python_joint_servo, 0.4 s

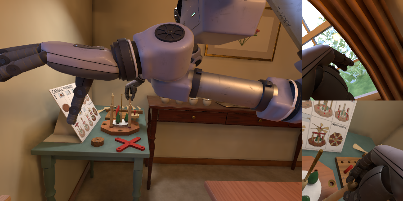R joints -43 50 120 -3 -57 82, 300 -480 189, 1 1 -100, 78 -63 0, 11, tips 15 34 124, 22 62 125, 5 59 125, -12 43 55, -28 41 51. L joints -36 22 134 -29 -33 60, 388 333 342, 61 -1 -79, -77 -26 -58, 96, tips 15 12 123, 26 -105 124, 5 -106 125, -16 -106 122, -40 -102 103. Torso joints 679. Base. Camera 225 601 406, -6 -98 -20, -100 4 7
right.servo_j([-0.744, 0.866, 2.092, -0.049, -0.999, 1.425])
right.gripper.move(0.011)
right.move_thumb(0.015, 0.034, 0.124)
right.move_index(0.022, 0.062, 0.125)
right.move_middle(0.005, 0.059, 0.125)
right.move_ring(-0.012, 0.043, 0.055)
right.move_little(-0.028, 0.041, 0.051)
left.servo_j([-0.626, 0.392, 2.338, -0.506, -0.568, 1.039])
left.gripper.move(0.096)
left.move_thumb(0.015, 0.012, 0.123)
left.move_index(0.026, -0.105, 0.124)
left.move_middle(0.005, -0.106, 0.125)
left.move_ring(-0.016, -0.106, 0.122)
left.move_little(-0.040, -0.102, 0.103)
torso.move(0.679)
base.move(0.000, 0.000, 0.000)

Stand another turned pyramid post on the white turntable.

right.servo_j([-0.733, 0.839, 2.087, -0.060, -1.003, 1.399])
right.gripper.move(0.000)
right.move_thumb(0.016, 0.046, 0.120)
right.move_index(0.021, 0.054, 0.122)
right.move_middle(0.005, 0.052, 0.122)
right.move_ring(-0.012, 0.042, 0.056)
